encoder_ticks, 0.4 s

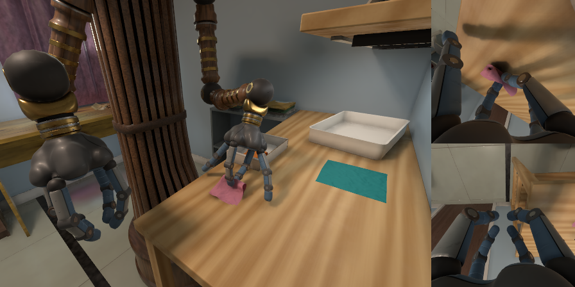R joints -47 -27 67 124 28 -95 -53, 451 -476 889, 26 0 -97, 67 72 18, 33, tips 0 -26 179, 25 0 179, 0 26 179, -26 0 179. L joints -47 6 21 99 23 -91 -60, 517 -126 829, 0 -47 -88, -1 88 -47, 0, tips 0 8 179, 123 0 175, 0 -12 178, -116 0 177. Torso joints 482. Base. Camera 825 -540 1178, -62 68 -40, 75 66 -4
1512,1743,2808,3457,2367,964,1445,33,0,-26,179,25,0,179,0,26,179,-26,0,179,1511,2114,2283,3171,2307,1014,1365,0,0,8,179,123,0,175,0,-12,178,-116,0,177,482,0,0,2048

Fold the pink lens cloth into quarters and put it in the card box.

1512,1743,2807,3457,2367,965,1445,33,0,-26,179,25,0,179,0,26,179,-26,0,180,1510,2113,2280,3181,2298,1009,1376,0,0,-5,171,129,0,171,0,5,168,-116,0,177,482,0,0,2048
